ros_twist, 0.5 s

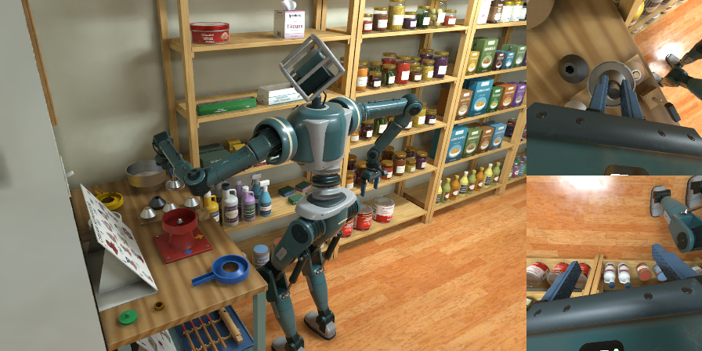R -4 -449 756, -1 0 -100, 0 100 0, 110. L 486 401 953, 17 -29 -94, -87 -50 0, 20. Base. Camera -936 1218 1751, 65 -62 -45, -69 -72 0

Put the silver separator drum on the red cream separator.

right_twist: {linear: {x: 0.000, y: 0.000, z: 0.000}, angular: {x: 0.00, y: 0.00, z: 0.00}}
right_gripper: {position: 0.110}
left_twist: {linear: {x: -0.161, y: 0.096, z: 0.035}, angular: {x: 0.00, y: 0.00, z: 0.00}}
left_gripper: {position: 0.016}
cmd_vel: {linear: {x: 0.000, y: 0.000}, angular: {z: 0.000}}
